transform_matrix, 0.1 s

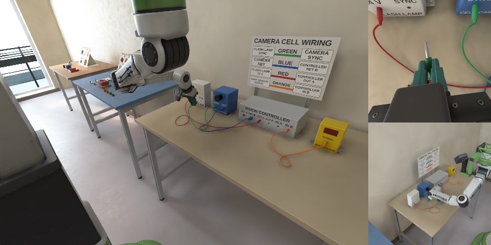R 751 334 90, 43 9 -90, 19 -98 0, 11. Base. Camera -10 -462 595, 55 66 -51, 73 -68 -8
matrix: 0.882 0.191 0.430 0.751 0.171 -0.981 0.087 0.334 0.438 -0.003 -0.899 0.090; gripper: 0.011
base: 0.000 0.000 0.000

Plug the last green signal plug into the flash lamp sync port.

matrix: 0.895 0.053 0.442 0.772 0.049 -0.999 0.020 0.338 0.443 0.004 -0.897 0.084; gripper: 0.000
